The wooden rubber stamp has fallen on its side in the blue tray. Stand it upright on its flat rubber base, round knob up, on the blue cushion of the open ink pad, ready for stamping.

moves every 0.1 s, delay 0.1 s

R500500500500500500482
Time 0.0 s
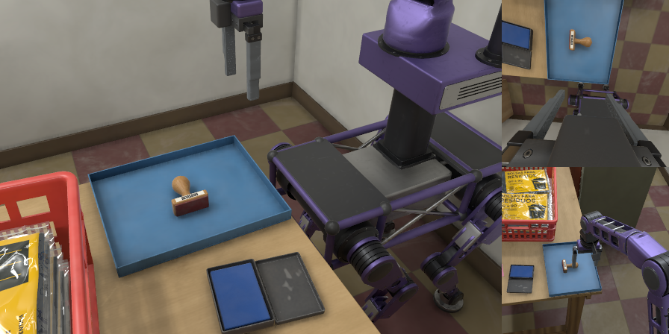C539 R495595423500600499459500591080e556498478

R497501499499504498500
R492504498498511495500
R489507497498515492500
R488508497497516492500
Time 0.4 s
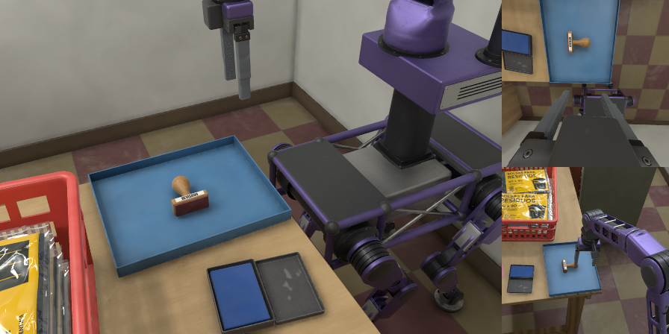C539 R493596423505600497469504595062e553499477

R487508497497517492500
R487509497497517492500
R486511496497516492500
R486512497497516492500
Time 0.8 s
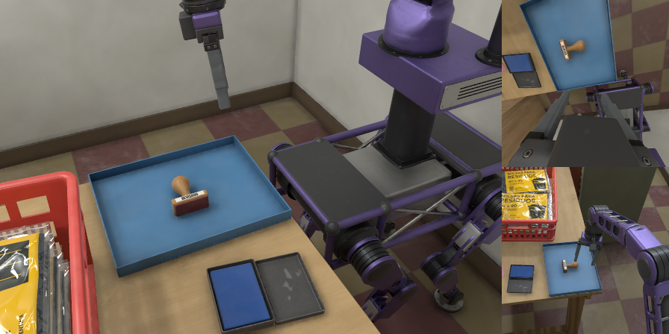C539 R487600421516598490495511599062e545505475

R486513497497516492500
R485513497497516493500
R485514496497516493500
R486515496497516492500
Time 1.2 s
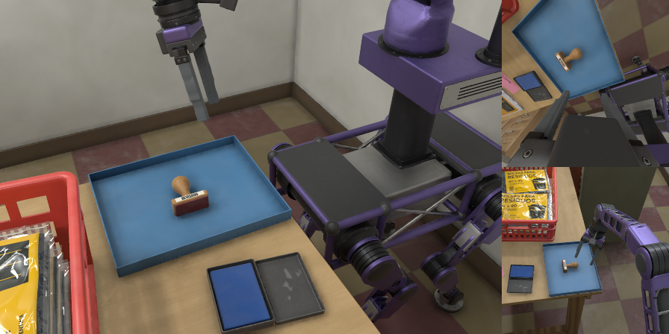C539 R480605420523595481521514597062e536512474

R487515496497516492500
R487514496497516492500
R487515496497517492500
R488515496497517493500
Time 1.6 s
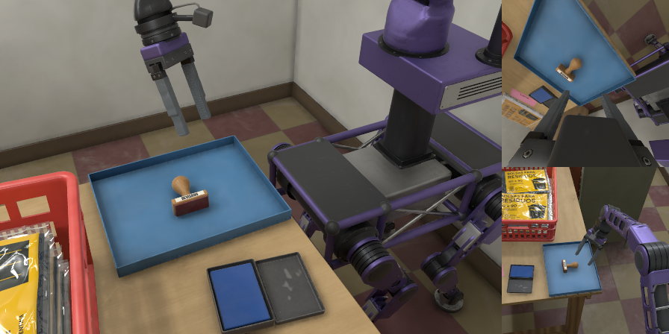C539 R474612418529591470546514588062e528519474

R489515496497516493500
R489515496497516492500
R490515495497516492500
R492513495497516493500
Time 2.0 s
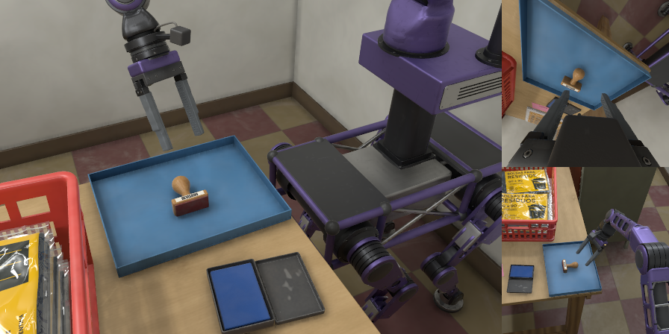C539 R469619417531586458567511573062e522526476

R493513495497516493500
R495513496497516492500
R497513496497516492500
R498511495497516492500
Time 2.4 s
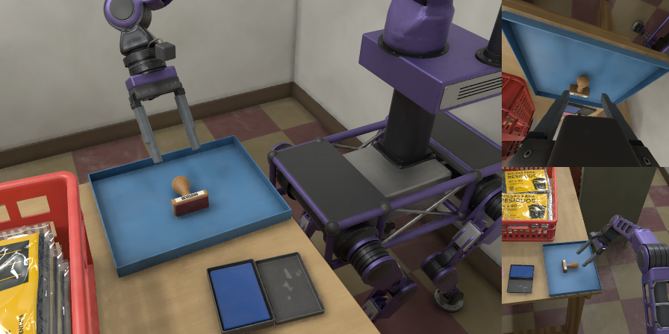C539 R466624414529580447584505554062e519531478

R498508497498512494500
hold
R500500499500501500500
hold
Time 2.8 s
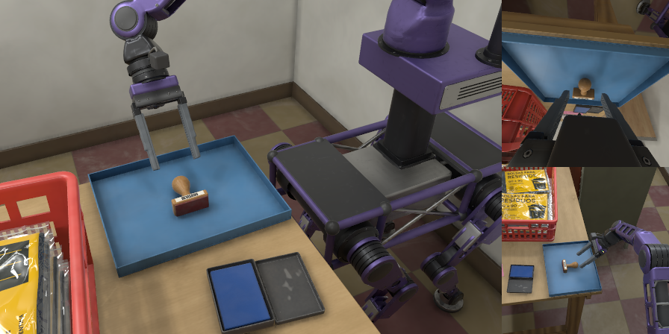C539 R466627413527576441591500542062e517532479

hold
R501506498
R502516494
R503520492
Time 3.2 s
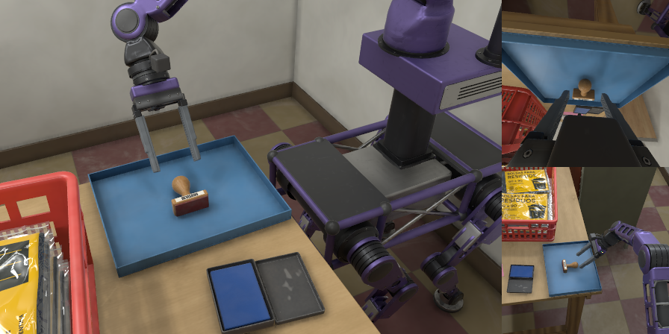C539 R466629413527577442591500542062e517532479

R503519492500500500488
R503516493
R502513494
R501507496
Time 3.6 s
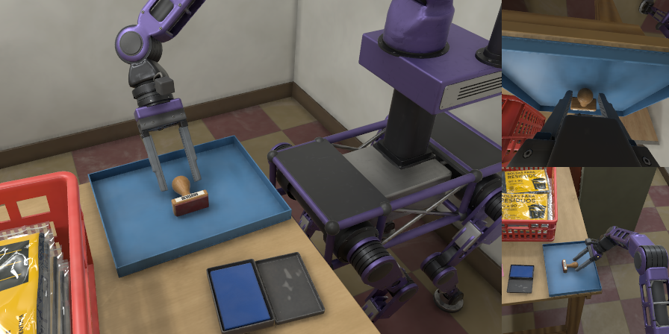C539 R467637409527577442591500542050e515537477

hold
hold
R500500501500501500460
R500500500500501500460
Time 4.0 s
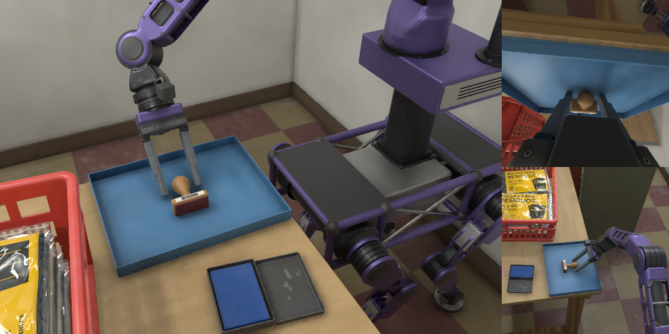C539 R467638408527577441591500542050e515539476

R500500500500500500460
R500500500500500500466
hold
hold
hold
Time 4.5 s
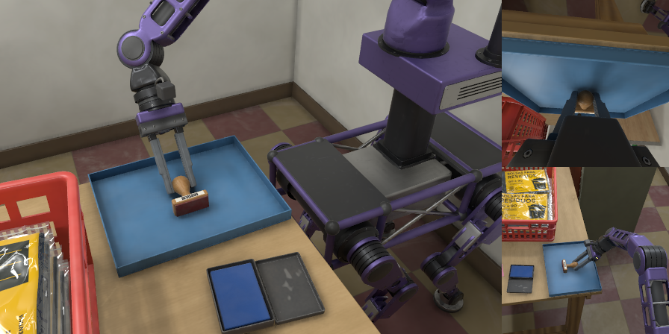C539 R467638408526577441591500541029e515538476

hold
R501491497503495506500
R503481494506491512500
R505477491507490515500
R504480490506490514500
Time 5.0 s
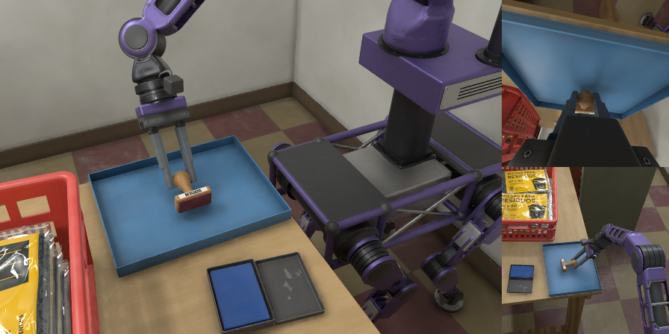C539 R468633407522583448587508549029e519534474

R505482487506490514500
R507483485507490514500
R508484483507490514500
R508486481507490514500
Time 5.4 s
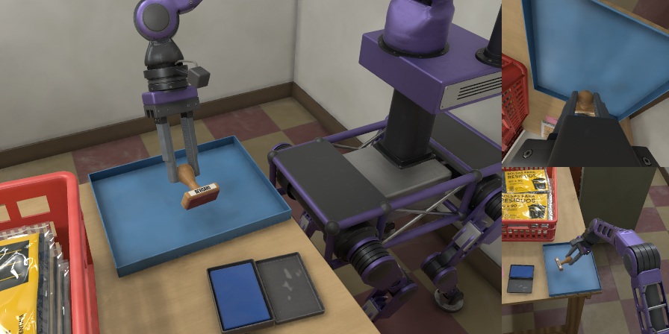C539 R471625401510591459575520563029e528524467

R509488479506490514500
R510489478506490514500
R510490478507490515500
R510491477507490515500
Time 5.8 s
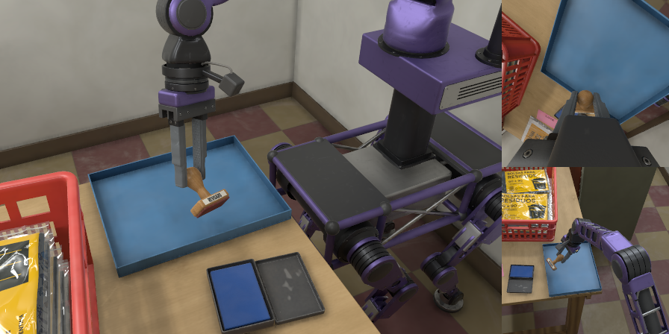C539 R475620391495595469559527576029e539519459

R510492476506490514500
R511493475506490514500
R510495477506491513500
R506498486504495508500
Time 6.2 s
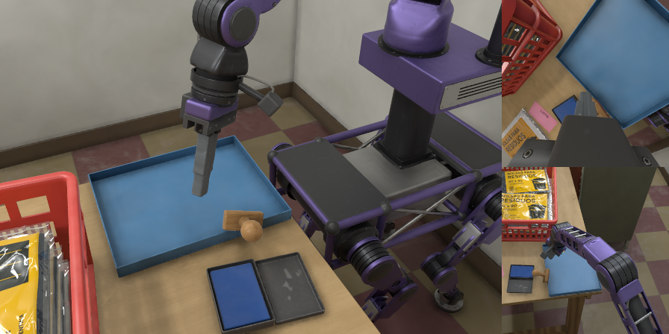C539 R480616380479595477541530586000e550518450

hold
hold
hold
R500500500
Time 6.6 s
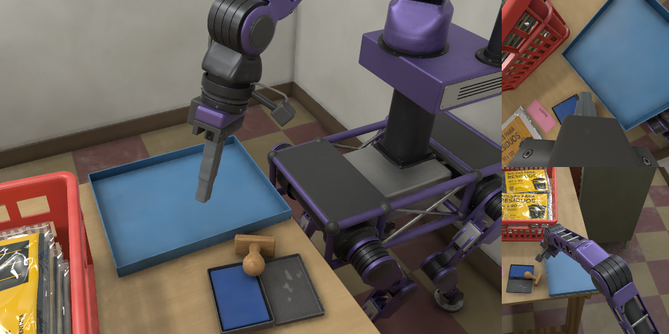C539 R480616378475594479537530588000e553518447

hold
R500500499500499500540
R503500497502492500540
R506501495503485500540
R507501493504483500540
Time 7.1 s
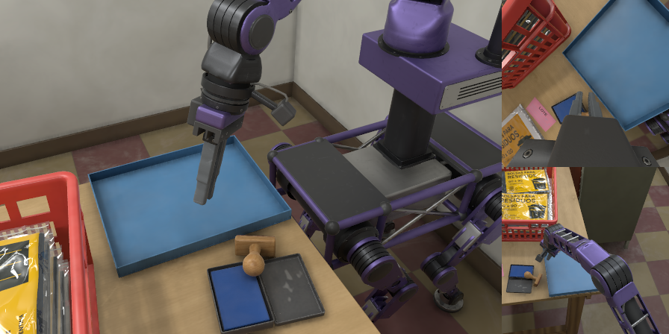C539 R481616378476595479533529590018e553519447

R507501493504482500530
R508501492504482499500
R508501492504483499500
R509501492504482500500
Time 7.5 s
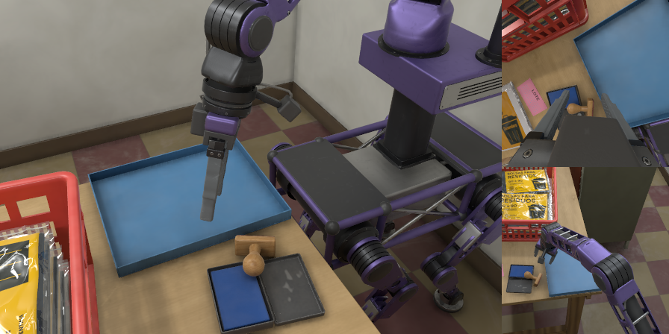C539 R484616375482596479507523597062e550521448

R508501493504482500500
R507501492504483499500
R508501492504483499500
R508501493504482500500
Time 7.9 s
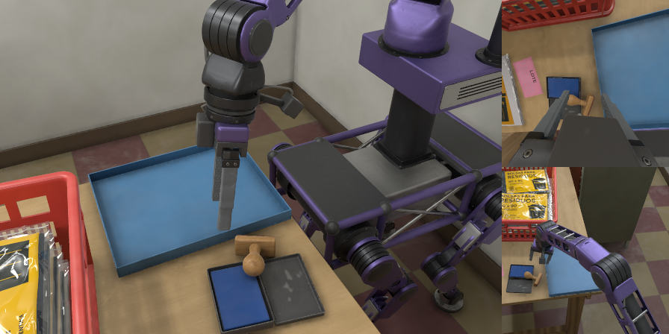C539 R488617371488597481481516597062e547524447

R508502493504482500500
R507501493504483499500
R508501493503483499500
R507502493503482500500
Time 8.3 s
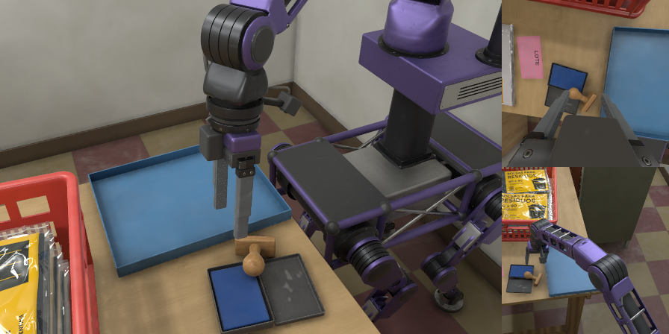C539 R491617368494599485455511589062e545528445

R507502493504482500500
R507502494504482500500
R506502494504483500500
R506502494504483499500
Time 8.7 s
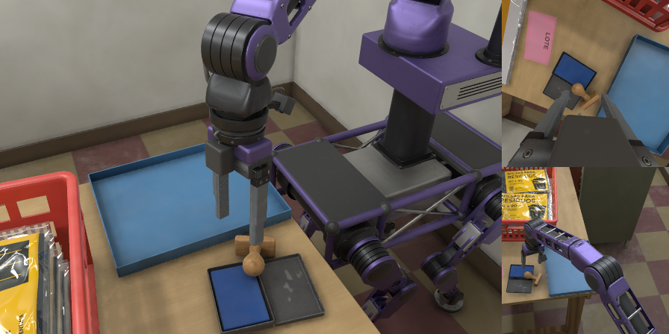C539 R494618365497599489433506574062e544533442

R506504495504482499500
R505503496504482500500
R504503496504483500500
R504504496504483500500
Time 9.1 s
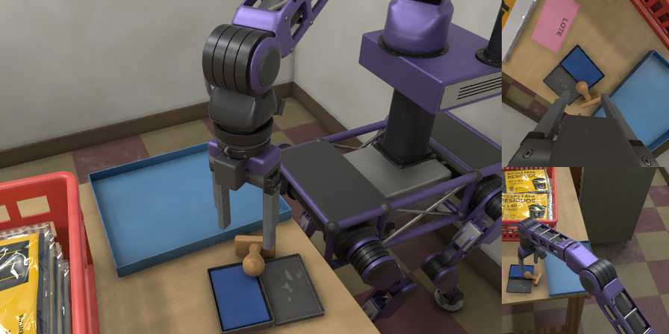C539 R497619363500600495415503553062e543540438

R504504497504482500500
R503504498504482499500
R501504499504483499500
R501505500504483500500
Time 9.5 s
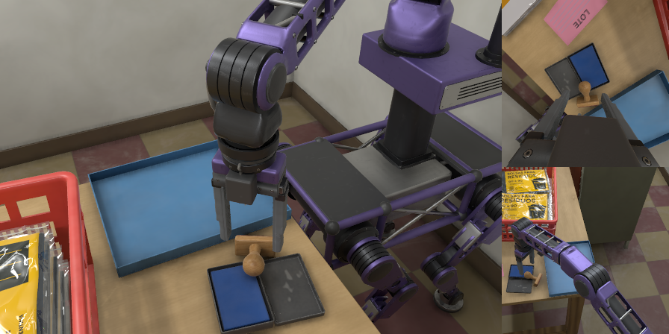C539 R498621361501600502404501528062e543548435

R501505500503484500500
R500503500502490500500
hold
hold
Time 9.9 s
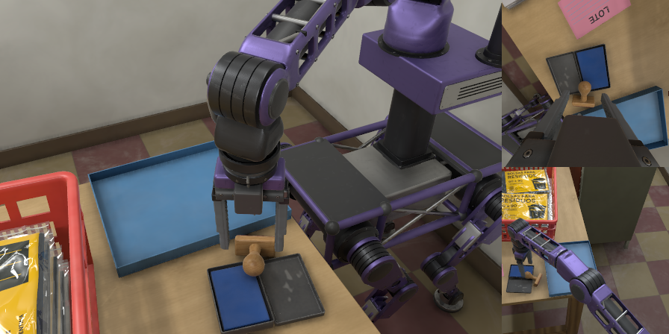C539 R499623361501600507400500506062e543554432

hold
R501510500
R501520500
R501523500
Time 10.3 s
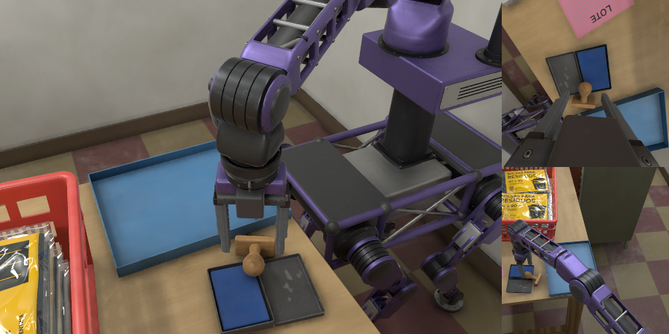C539 R499626361500600507400500506062e543554432

R501520501500500500488
R500515500
R499511500
R500506500
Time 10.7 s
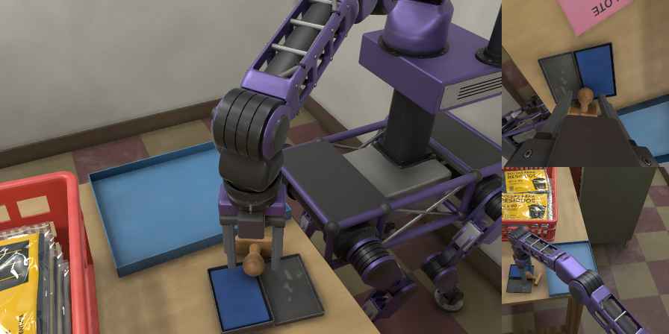C539 R499634361500600507400500506050e543557432

hold
R500500500
R500500500500500500460
R500500500500500500460
R500500500500500500460
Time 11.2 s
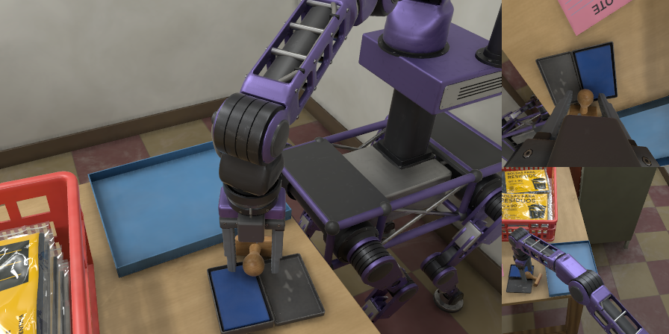C539 R499635361500600507400500506050e543557432

R500500500500500500464
hold
hold
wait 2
R500487500499501501500
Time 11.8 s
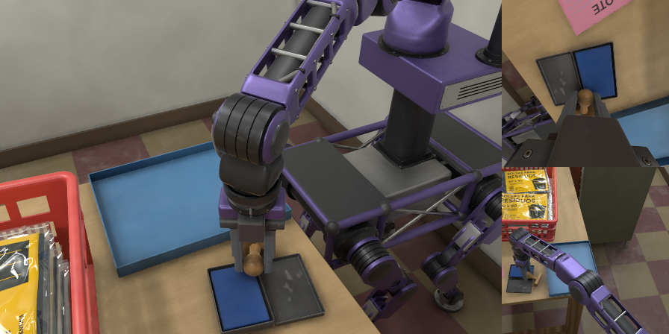C539 R499635361500600507400500506029e543557432

R500475499497503502500
R499473498494506505500
R498479498491509507500
R498480498489511509500
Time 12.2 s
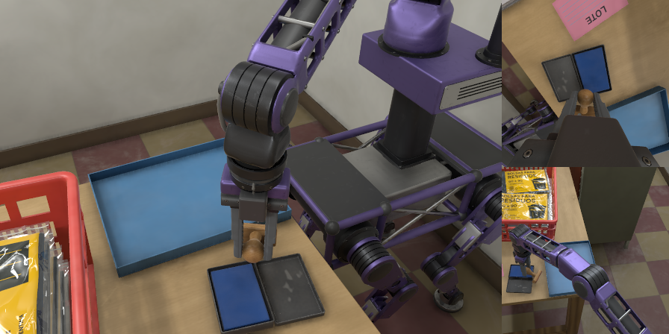C539 R499626361495600501401495513029e544547434

R498481497489512509500
R499484495489512509500
R497486496489511509500
R497487496489511509500
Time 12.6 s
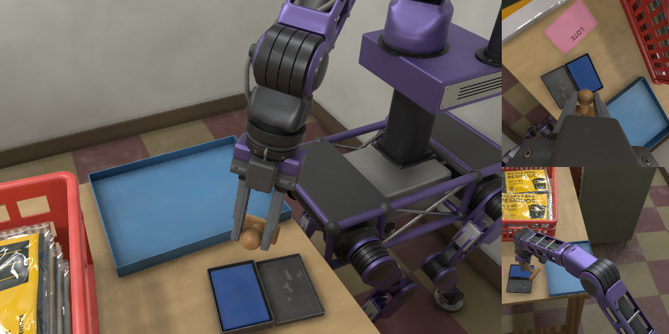C539 R498618359480597486407486533029e550529440

R497488495489511509500
R497490494489512510500
R496492495489512510500
R496493495489511509500
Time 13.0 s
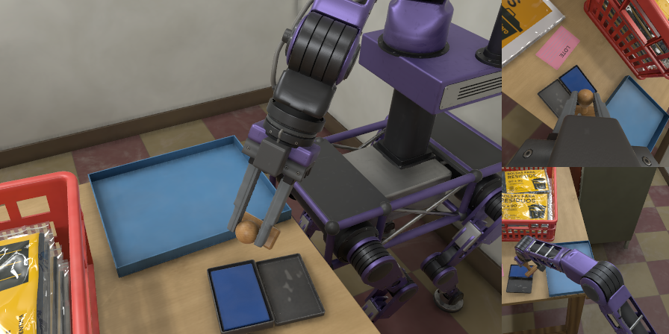C539 R496613357463589475417480551029e559520442

R496495495489511509500
R496497495489512510500
R497498495490512509500
R496499496489512509500
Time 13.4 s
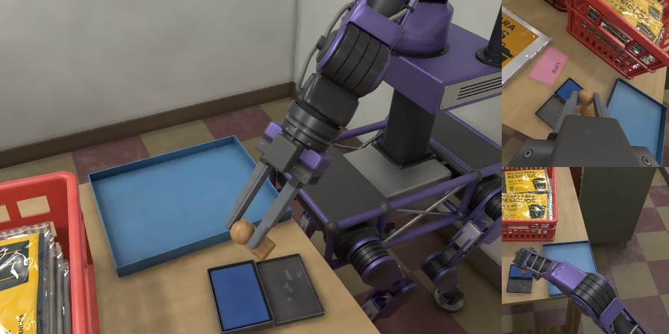C539 R494611355446578469430479568029e571519438

R496500496489512510500
R497501496489512510500
R496503496489512509500
R496504497489512510500
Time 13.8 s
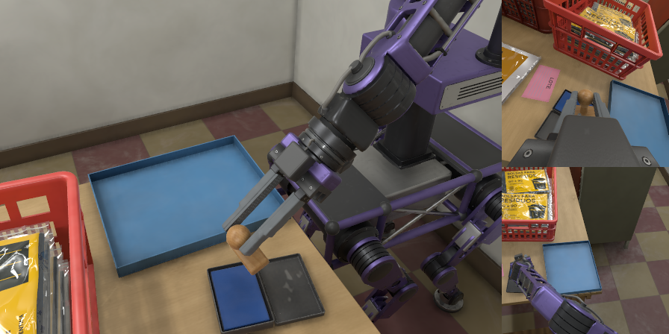C539 R493612353430564468446483583029e589527429

R496504497489512510500
R497505497489512510500
R497507498489512510500
R498509498489511510500
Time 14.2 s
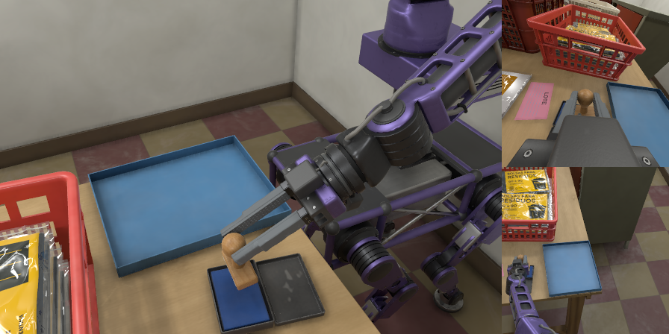C539 R492614352417548473464491593029e605546421

R498509499489510509500
R499506500493507505500
R500502501498502502500
hold
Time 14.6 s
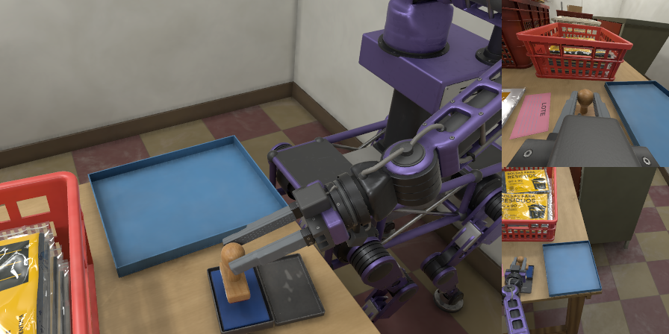C539 R491617351409536478477500597029e613566418

R500501500500500500500
hold
R500501500
R502506500
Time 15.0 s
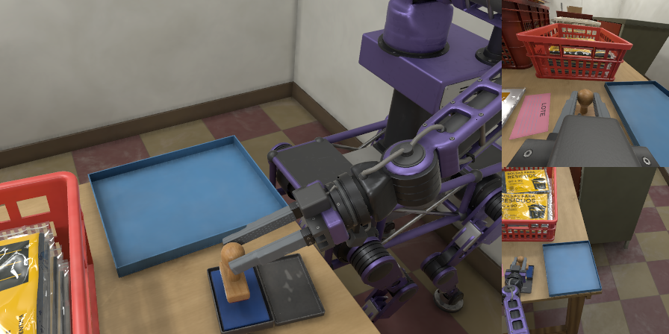C539 R491617351409536478476500597029e614567418

R504510501
R504511500
R502510500
R501509500
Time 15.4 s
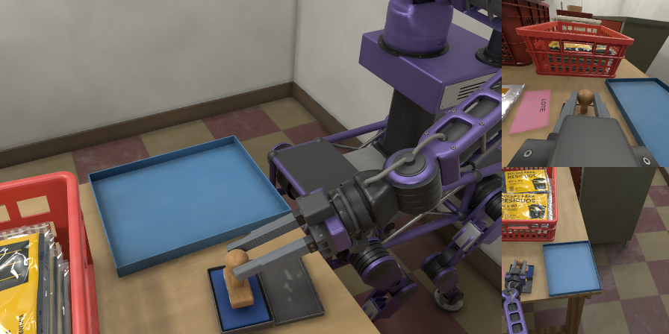C539 R493621351409536478476500597029e615569418

R501506500
hold
hold
R500504500501500499533
hold
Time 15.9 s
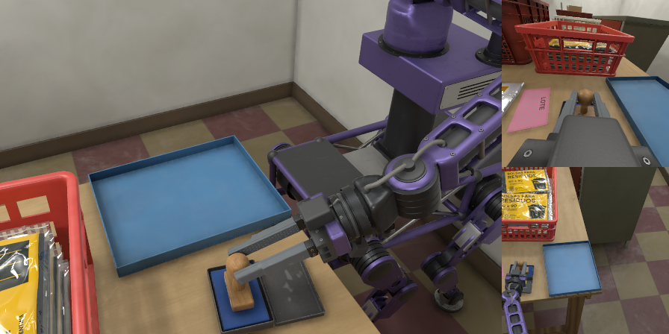C539 R493623351409535478477501597029e615572418

hold
hold
hold
hold
